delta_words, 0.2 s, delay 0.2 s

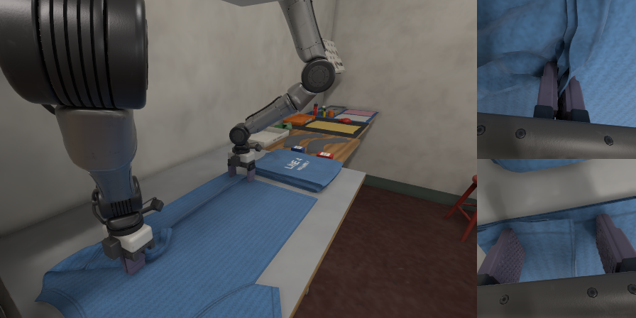R 13 413 865, 3 100 -1, 81 -3 -59, 78. L -232 413 408, 0 100 0, 87 0 -50, 4. Base. Camera 1232, 0 37 93, 100 0 0

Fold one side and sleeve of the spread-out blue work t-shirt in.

R down 1 tipaway 0 close 1 L up 11 near 1 tipaway 1 ccw 1 tipleft 1 close 1 B500500500
